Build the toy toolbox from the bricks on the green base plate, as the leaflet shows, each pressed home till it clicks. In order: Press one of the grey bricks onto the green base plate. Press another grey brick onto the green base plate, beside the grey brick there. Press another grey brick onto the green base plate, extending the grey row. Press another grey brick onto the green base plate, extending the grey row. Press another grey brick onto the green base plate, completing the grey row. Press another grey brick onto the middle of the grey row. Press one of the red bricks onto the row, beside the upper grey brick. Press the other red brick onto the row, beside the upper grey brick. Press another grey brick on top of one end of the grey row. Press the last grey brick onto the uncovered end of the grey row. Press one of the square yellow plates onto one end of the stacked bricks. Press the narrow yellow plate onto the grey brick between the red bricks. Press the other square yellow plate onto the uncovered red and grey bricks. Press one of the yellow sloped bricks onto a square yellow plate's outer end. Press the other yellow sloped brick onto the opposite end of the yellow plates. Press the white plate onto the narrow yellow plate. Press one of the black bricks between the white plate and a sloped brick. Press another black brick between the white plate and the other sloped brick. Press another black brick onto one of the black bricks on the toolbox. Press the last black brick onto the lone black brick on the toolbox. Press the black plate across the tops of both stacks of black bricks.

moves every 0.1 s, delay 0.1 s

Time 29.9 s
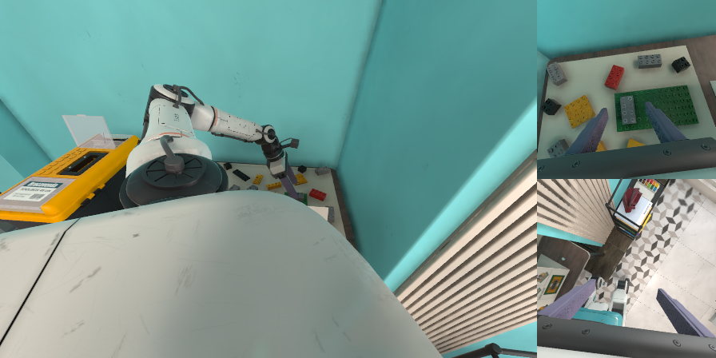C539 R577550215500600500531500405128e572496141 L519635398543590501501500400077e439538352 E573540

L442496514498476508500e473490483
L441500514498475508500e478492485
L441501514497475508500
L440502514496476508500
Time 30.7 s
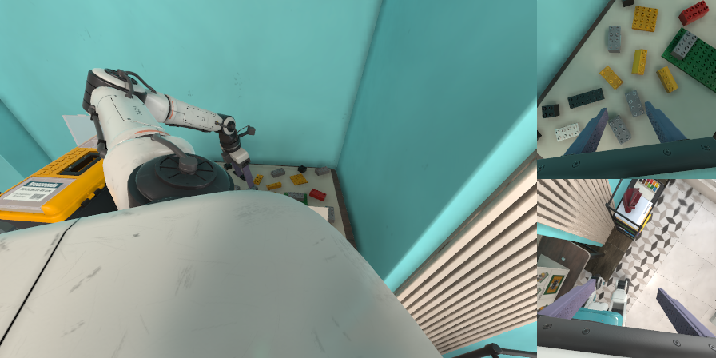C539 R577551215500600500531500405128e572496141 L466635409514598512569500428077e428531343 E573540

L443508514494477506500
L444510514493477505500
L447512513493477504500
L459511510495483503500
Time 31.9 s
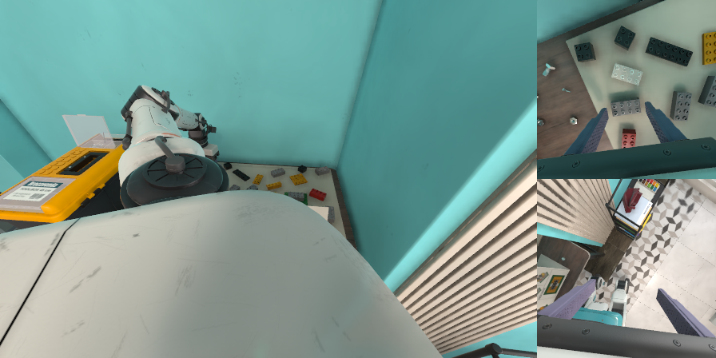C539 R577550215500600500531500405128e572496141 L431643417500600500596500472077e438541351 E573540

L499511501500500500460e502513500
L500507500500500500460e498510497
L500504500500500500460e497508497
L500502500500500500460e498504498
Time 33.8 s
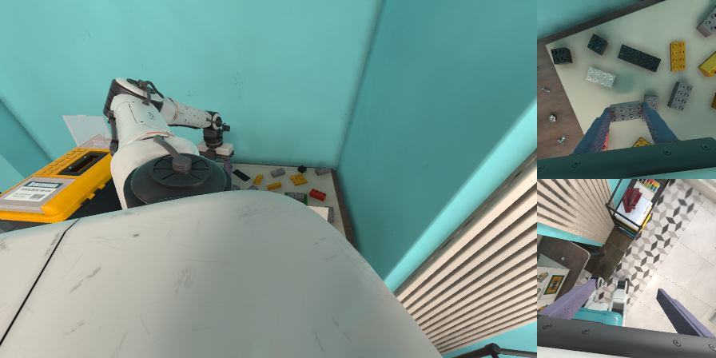C539 R577551215500600500531500405128e572496141 L452637411500600501597501476063e432535347 E573540

L553495482499497500500
L554496482499497500500
L553497482499497499500
L552498482500497499500e512507508
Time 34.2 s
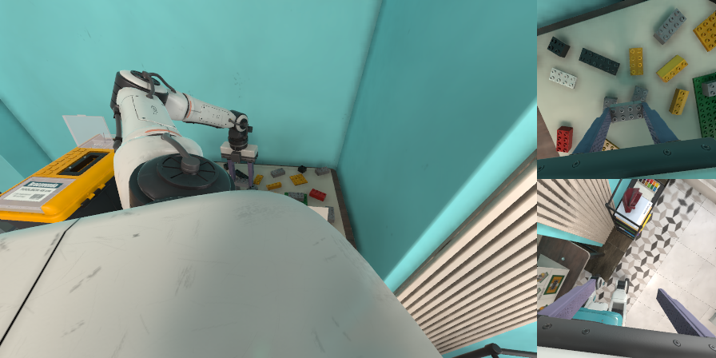C539 R577551215500600500531500405128e572496141 L476635403500600500598500480063e437533350 E573540

L552499482500496500500
L553499482500496500500
L552501482500497500500
L552502482500497499500
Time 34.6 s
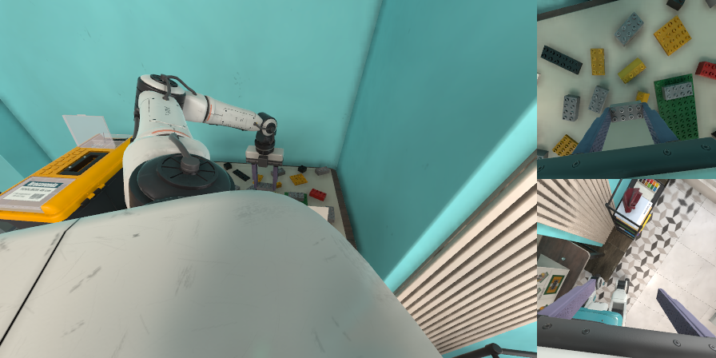C539 R577550215500600500531500405128e572496141 L497635396499600500599501485063e442535353 E573540

L552503483499497499500
L552507483500497499500
L548512484500497500500
L529517490
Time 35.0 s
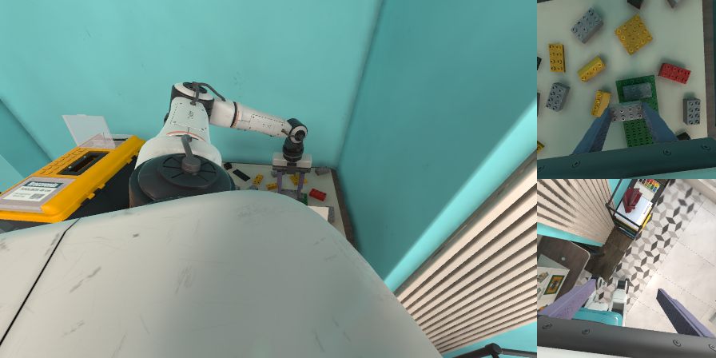C539 R577550215500600500531500405128e572496141 L521637389500600500599500490063e456540359 E573540

L509519497
L500512500
L500504500
hold
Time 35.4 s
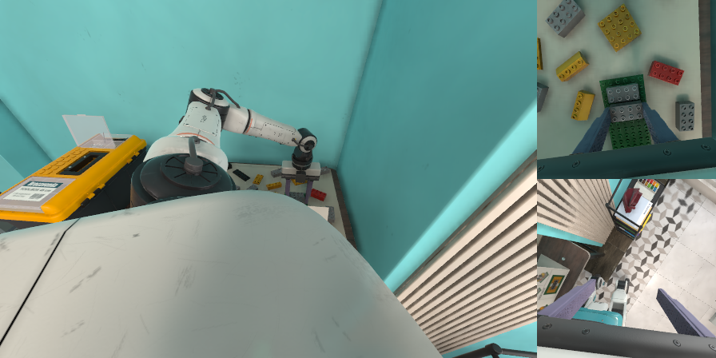C539 R577550215500600500531500405128e572496141 L526644387500600500600500491063e463544361 E573540

hold
L499502503501500500500
L499505504
L499506502
L500505501
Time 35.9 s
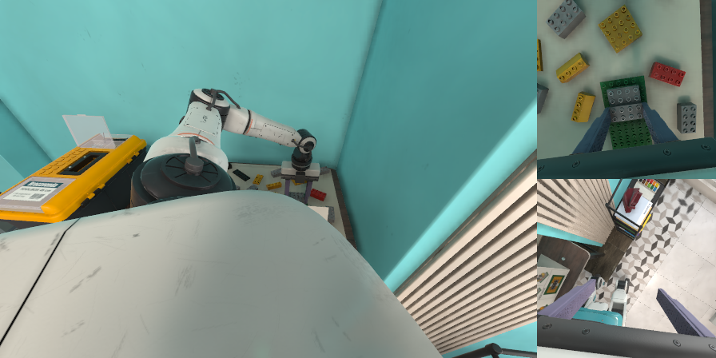C539 R577550215500600500531500405128e572496141 L525645388500600501600500491063e464544361 E573540

L500506500
L500508500
L500512500
L500516499500500500500
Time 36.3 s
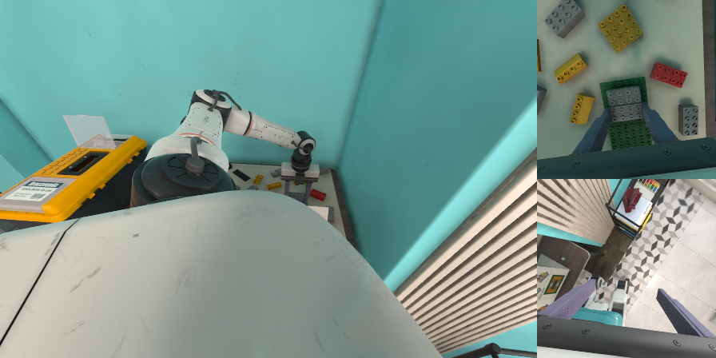C539 R577550215500600500531500405128e573496142 L525646389500600501600500491063e465545361 E573540

L500515499
hold
hold
L500507500500500500510
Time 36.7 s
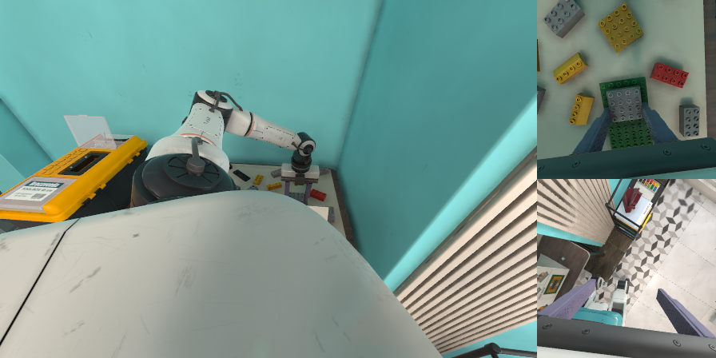C539 R577551215500600501531500405128e573496142 L526647390500600501600500491063e465545362 E573540

L500502500500500500515
L500501500
L500500500
hold
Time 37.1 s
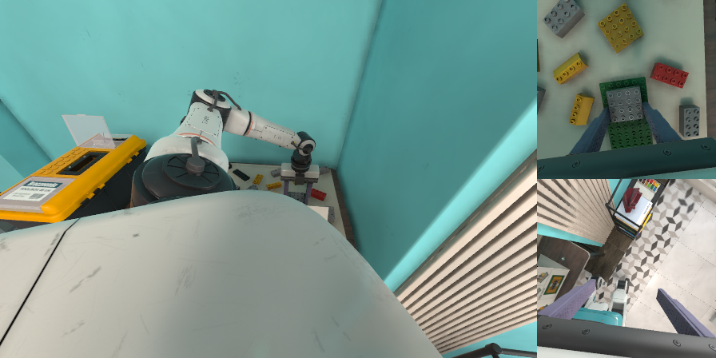C540 R577550215500600500531500405128e572496141 L525647389500600501600500491077e464544361 E573540

L500498500
L498489501500498500500
L493478502500494500500
L478476508499485500500
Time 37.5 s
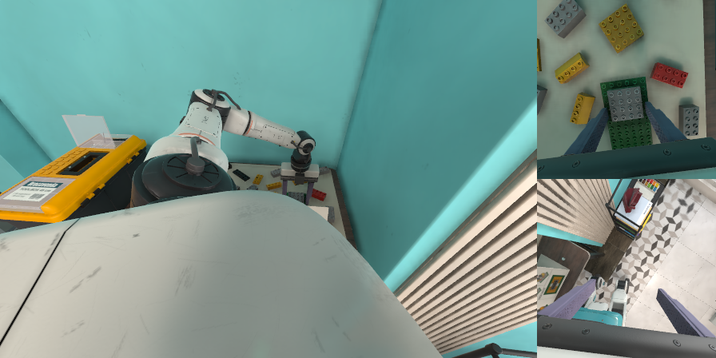C540 R577550215500600500531500405128e572496141 L524643389500600501600500493078e461543360 E573540

L463481513499477500500
L455489517500474500500
L453495517500473500500
L452500517499473500500e475493491
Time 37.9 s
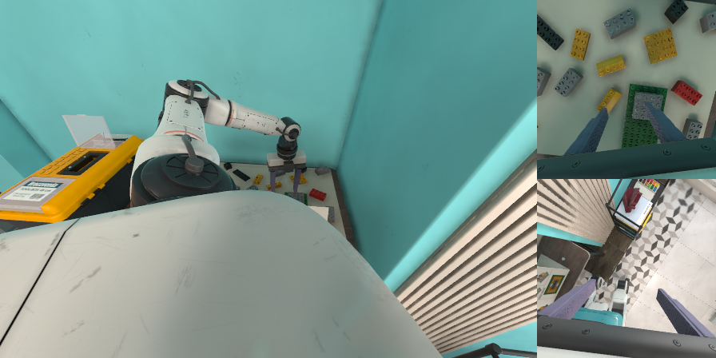C539 R577550215500600500531500405128e572496141 L508636395500600501596499528078e449537356 E573540

L452504517499473500500e479496491
L453508518500473500500
L455511516500474501500
L467512512500480501500
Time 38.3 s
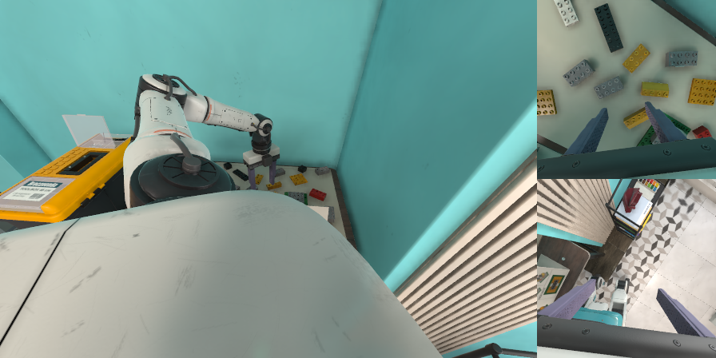C539 R577550215500600500531500405128e572496141 L486638402500600500576500565078e441534353 E573540

L479510508500487500500
L490506504500494500500
hold
hold
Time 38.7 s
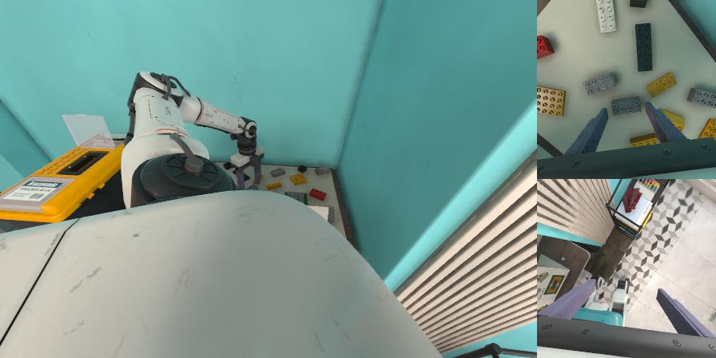C539 R577550215500600500531500405128e572496141 L478642405500600500563500577078e441534353 E573540

hold
hold
L499507500
L499513501
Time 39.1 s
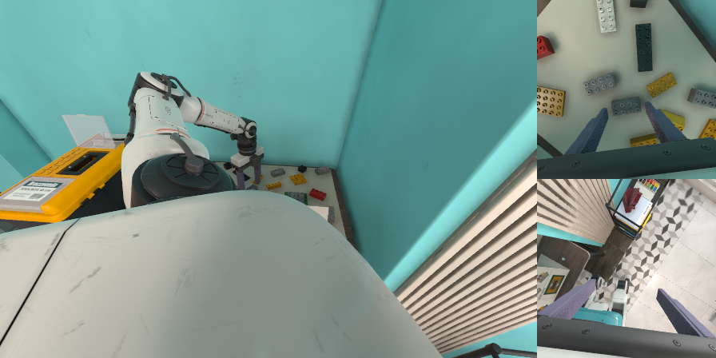C539 R577550215500600500531500405128e572496141 L478642405500600500564500577078e442535353 E573540

L499513501
L499511500500500500460
L500507500500500500460
L500504500500500500460
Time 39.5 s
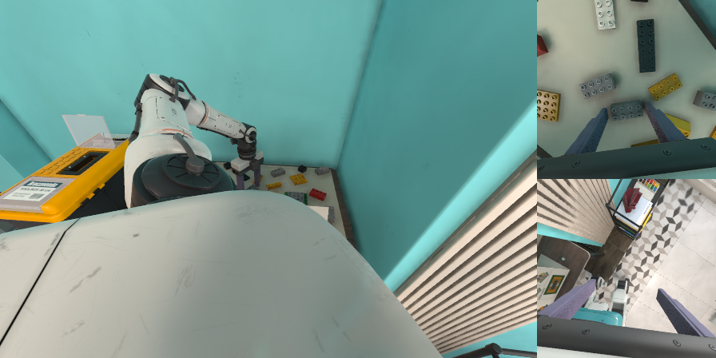C539 R577550215500600500531500405128e572496141 L478647405500600500564500577078e444536354 E573540

hold
L500500500500500500460
L500500500500500500490
L500500500500500500490
L500500500500500500490
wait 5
L502487499500501500500
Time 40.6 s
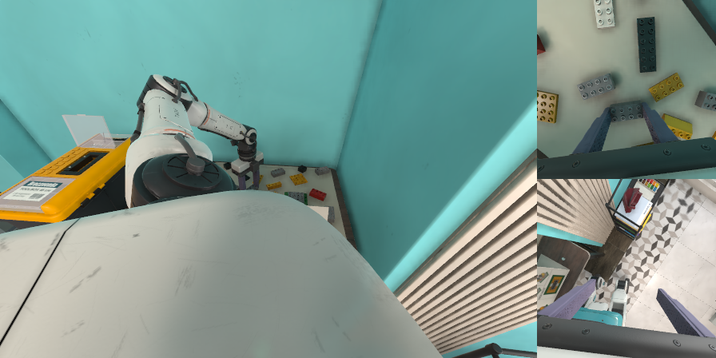C539 R577550215500600500531500405128e572496141 L478648405500600500564500577063e444536354 E573540

L507474496500504500500
L523474486500515500500
L541481477500525500500e499502500
L549487472500529500500
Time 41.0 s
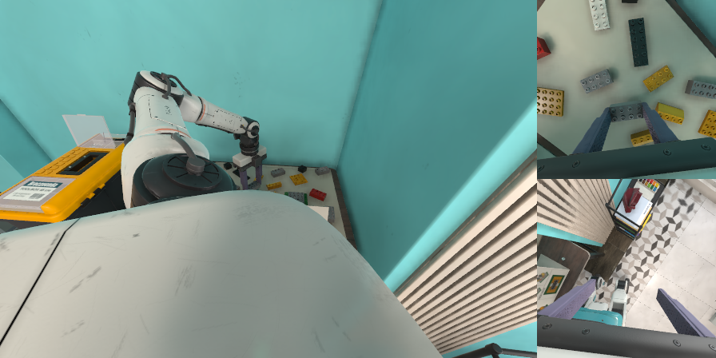C539 R577550215500600500531500405128e572496141 L485639401500600500576500566063e441534353 E573540

L551491471500530500500
L551496471500530500500
L552500471499530500500
L551506471499530500500
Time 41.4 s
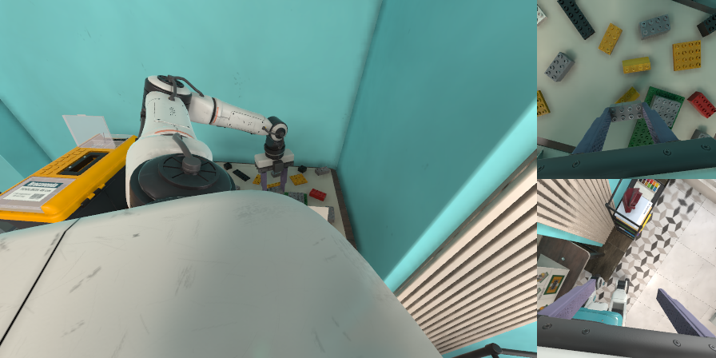C539 R577550215500600500531500405128e572496141 L508635388500600501597500525063e450538357 E573540

L546512474500528500500
L528518483500517499500
L510520494500506499500
L500513500
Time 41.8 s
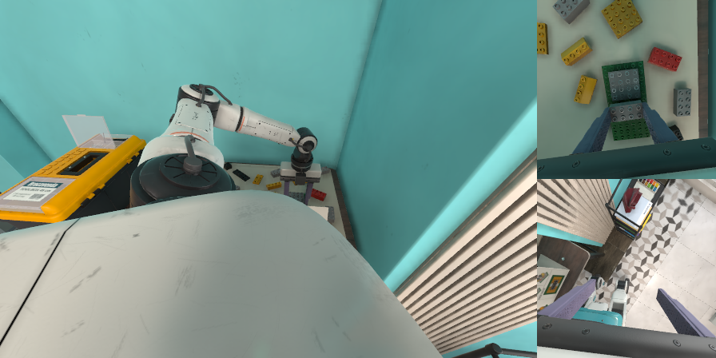C539 R577550215500600500531500405128e572496141 L524642379500600500600500491063e460542360 E573540

hold
hold
hold
hold
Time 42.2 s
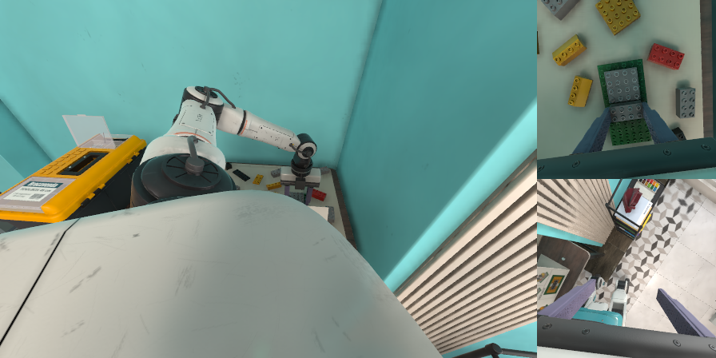C539 R577550215500600500531500405128e572496141 L524644380500600500600500491063e460542360 E573540

hold
hold
L501500501
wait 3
L500502501
L500504503500501500500
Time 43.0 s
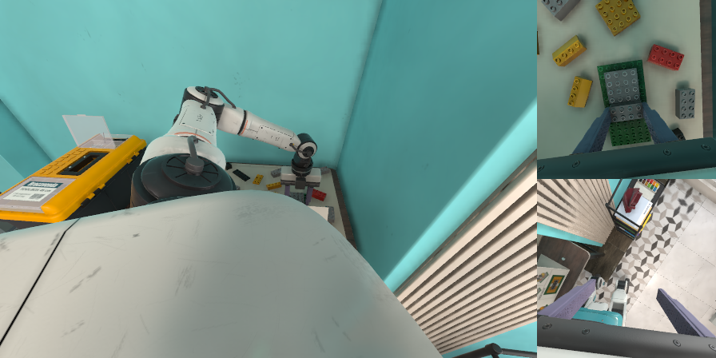C539 R577550215500600500531500405128e572496141 L525644380500600500600500491063e460542360 E573540

L499505502
L499505501
L500506500
L500508500
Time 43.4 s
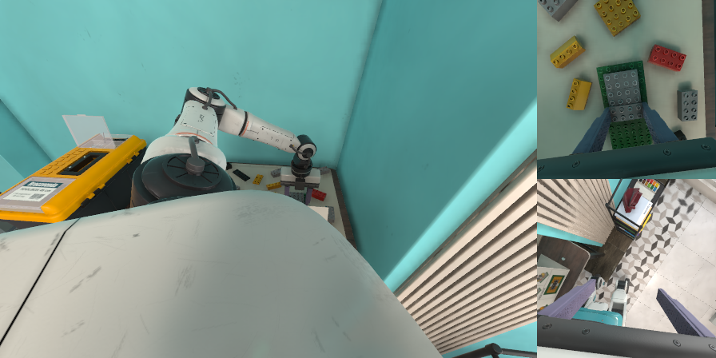C539 R577550215500600500531500405128e572496141 L525646381500600500600500490063e461543360 E573540

L500512500
L500515499
L500514499
hold
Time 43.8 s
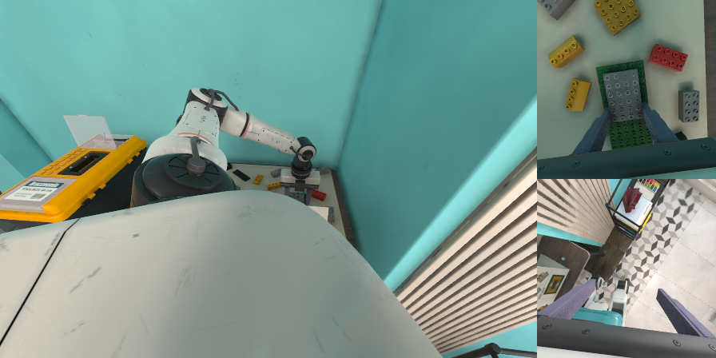C539 R577551215500600500531500405128e573496142 L525647381500600501600500490063e462544361 E573540

hold
L500507500500500500510
L500501500500500500515
L500500500
hold
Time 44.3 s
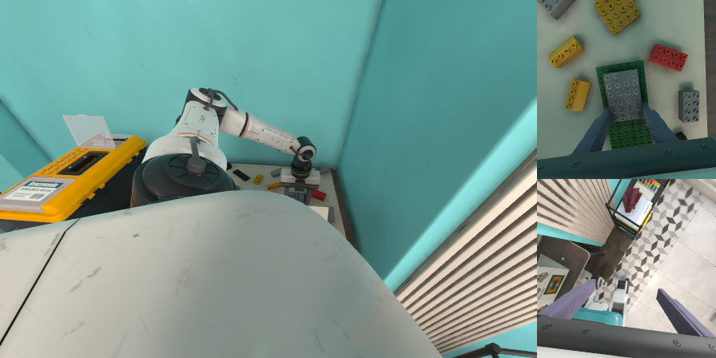C540 R577550215500600500531500405128e572496141 L524647381500600501600500490068e461543360 E573540

hold
L500497500
L500486500
L497474502500498500500
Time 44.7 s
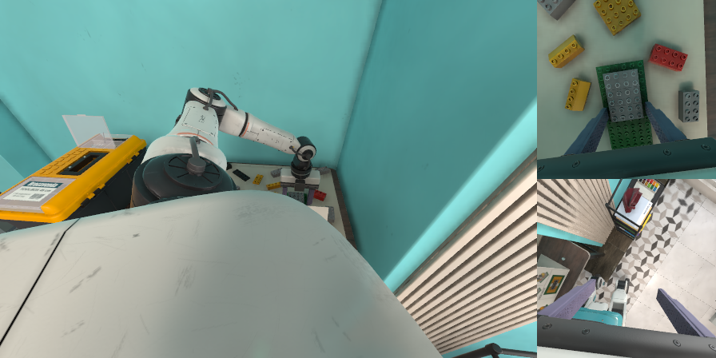C539 R577550215500600500531500405128e572496141 L524646381500600501600500490078e461543360 E573540

L478474508500489500500
L458480516500478500500
L448489520499473500500e463487488
L446496521499472500500
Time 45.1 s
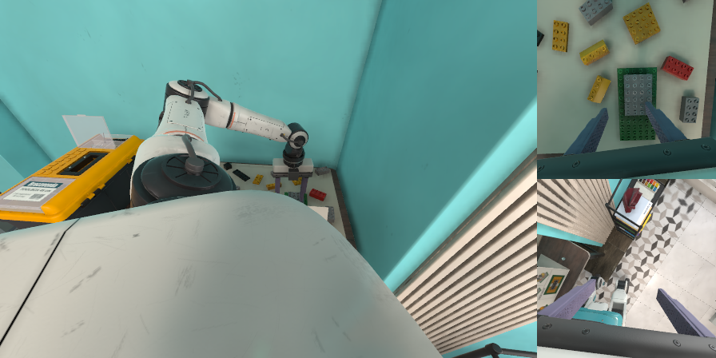C539 R577550215500600500531500405128e572496141 L512635385500600501599500513078e447537356 E573540

L446500521500472500500
L444502521500472501500
L445504521500472500500
L446506521500472500500e483495489
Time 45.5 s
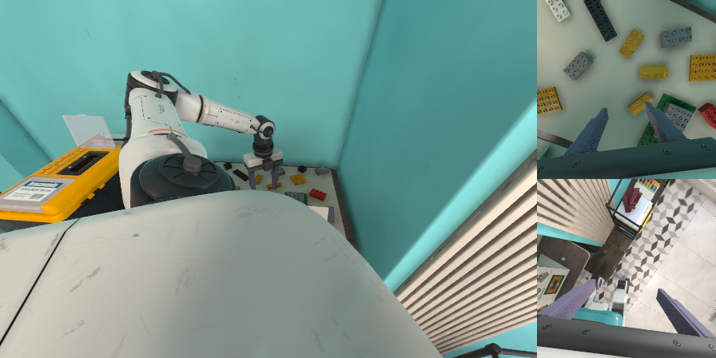C539 R577550215500600500531500405128e572496141 L487635394500600500584500554078e436532350 E573540

L445509521500472500500e487500492
L449511520500474500500e492502495
L461511515500480501500
L476510509500487501500
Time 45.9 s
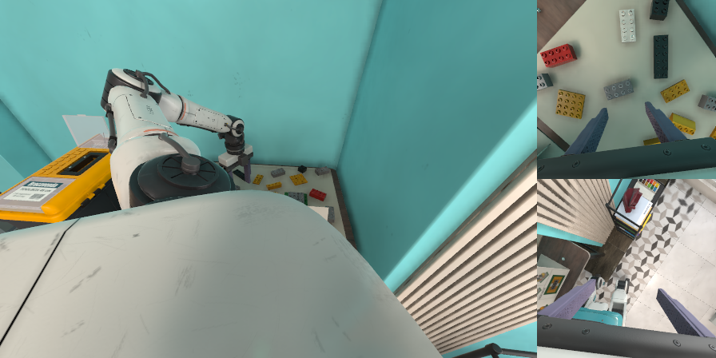C539 R577550215500600500531500405128e572496141 L464639403500600500555500584078e433532347 E573540

L489506505500494500500
hold
hold
hold
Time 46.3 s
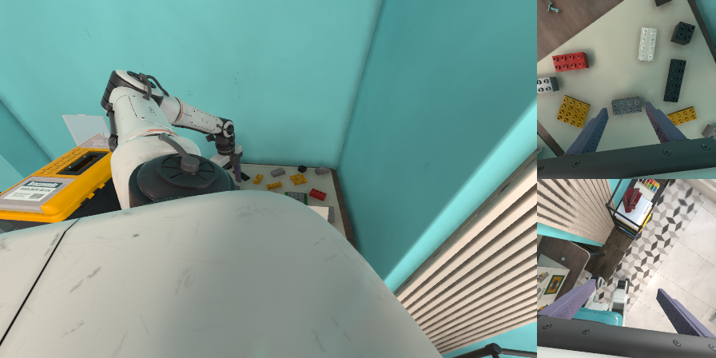C539 R577550215500600500531500405128e572496141 L459641404501600500547500588078e433533347 E573540

hold
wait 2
L500501499
hold
hold
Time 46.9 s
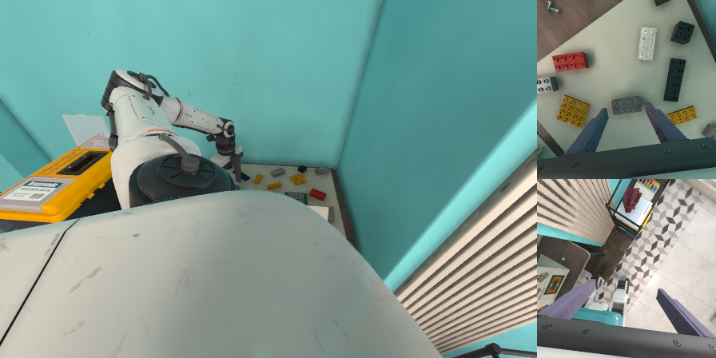C539 R577550215500600500531500405128e572496141 L459642404500600500548500588078e433533347 E573540

hold
L499506501
L498512502
L499514502
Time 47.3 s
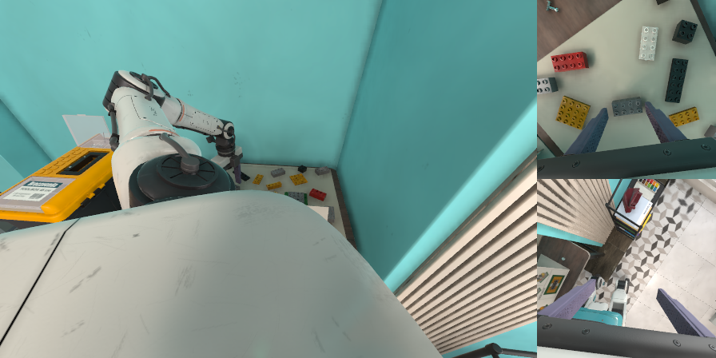C539 R577550215500600500531500405128e572496141 L459644405500600500548500588078e434534348 E573540

L499512501501500501460
L500507500501500500460
L500503500500500500460
hold
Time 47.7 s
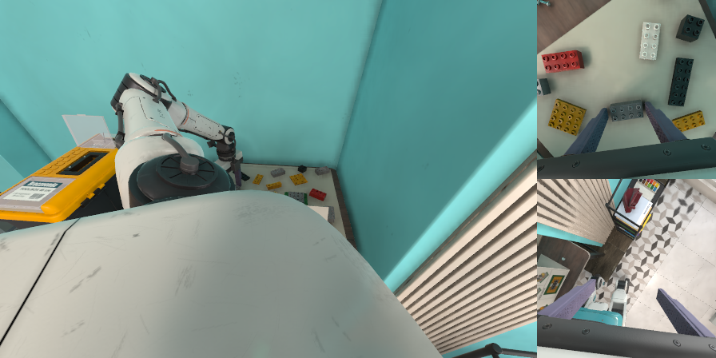C539 R577550215500600500531500405128e572496141 L459648405500600500548500588063e436535350 E573540

L500501500500500500490
L500501500500500500490
L500501500500500500490
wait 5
L501488499
L506477497500503500500
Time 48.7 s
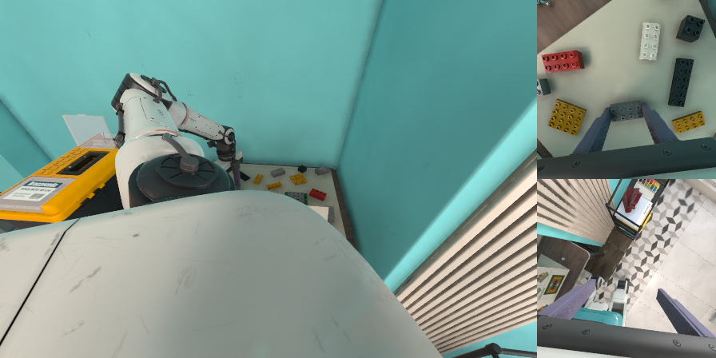C540 R577550215500600500531500405128e572496141 L459646404500600500548500588063e435534349 E573540

L521476488500512500500e491493494
L538481479500520500500e494497496
L547487476500524500500
L548491475499525500500
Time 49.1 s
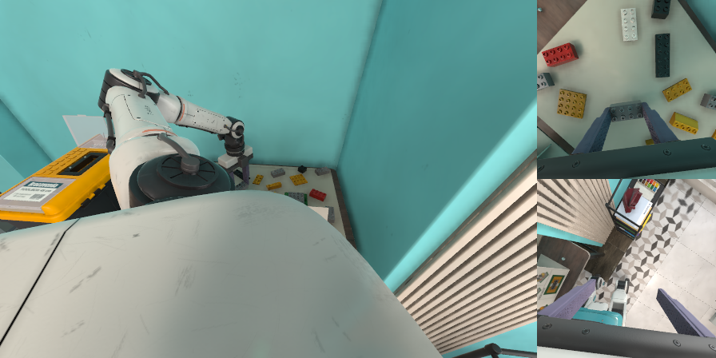C539 R577551215500600500531500405128e572496141 L471638399500600501566499575063e432532347 E573540

L548494474499525500500
L548495474499524500500
L548497474500524500500
L548499474500524500500
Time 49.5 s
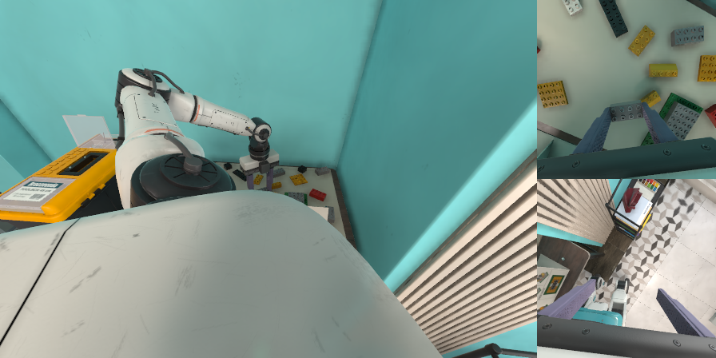C539 R577551215500600500531500405128e572496141 L495635386499600500591500541063e439533351 E573540

L548501474499524499500
L548503475499525499500
L548507475500525499500
L543512477500522500500
